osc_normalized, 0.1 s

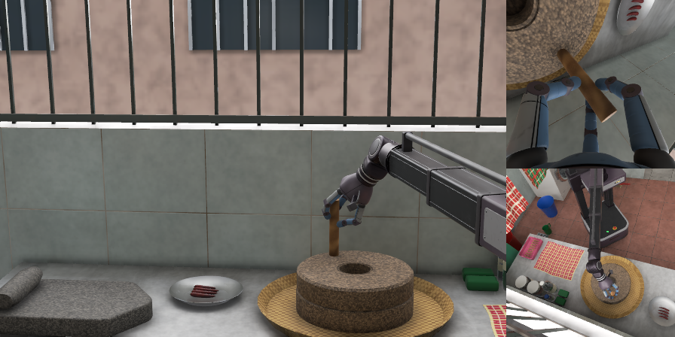R 985 -366 225, 62 12 -77, 76 16 63, 23, tips 0 -25 144, 14 8 146, -15 9 146. Camera -517 1076 834, 77 -60 -22, -62 -79 -1

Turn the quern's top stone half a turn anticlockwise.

[0.002, 0.063, 0.001, -0.010, -0.001, 0.127, 0.88, 0.000, 0.000, 0.000, 0.000, 0.000, 0.000, 0.000, 0.000, 0.000]
